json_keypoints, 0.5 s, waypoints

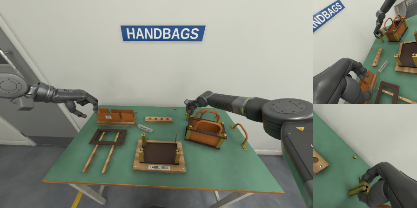R 681 -214 885, 0 0 -100, 98 18 0, 17, tips 14 29 125, 24 60 126, 6 63 125, -9 40 66, -21 39 60. L 422 313 1101, 12 -13 -98, -70 69 -17, 30, tips 15 -24 124, 24 -70 125, 6 -69 125, -10 -40 66, -21 -39 59. Base. Camera 96 5 1408, 79 4 -61, 4 -100 0
{"right": {"points": [680.9, -213.8, 1004.8, 662.2, -217.4, 884.8, 699.0, -210.5, 884.7], "thumb": [14.4, 29.0, 124.6], "index": [23.9, 60.4, 126.2], "middle": [6.0, 62.6, 125.0], "ring": [-9.5, 40.1, 65.8], "little": [-20.9, 38.7, 59.8]}, "left": {"points": [407.2, 328.3, 1219.3, 404.0, 330.6, 1096.8, 439.1, 295.7, 1105.5], "thumb": [15.1, -24.2, 124.2], "index": [24.0, -69.6, 125.3], "middle": [5.8, -69.3, 124.9], "ring": [-9.7, -40.4, 66.0], "little": [-20.9, -39.3, 59.4]}, "base": [0.0, 0.0, 0.000]}

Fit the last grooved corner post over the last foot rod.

{"right": {"points": [681.0, -213.4, 1004.0, 670.6, -215.4, 884.1, 690.7, -211.6, 884.0], "thumb": [15.7, 44.3, 120.5], "index": [22.7, 51.3, 123.3], "middle": [6.0, 57.2, 123.2], "ring": [-9.5, 40.1, 62.8], "little": [-20.0, 38.7, 56.6]}, "left": {"points": [407.7, 328.3, 1218.6, 404.6, 330.7, 1096.0, 439.8, 295.8, 1104.8], "thumb": [15.2, -24.1, 124.3], "middle": [5.7, -69.1, 124.8], "ring": [-9.7, -40.3, 65.6], "little": [-21.4, -39.2, 58.8]}, "base": [-0.6, 0.2, 0.000]}
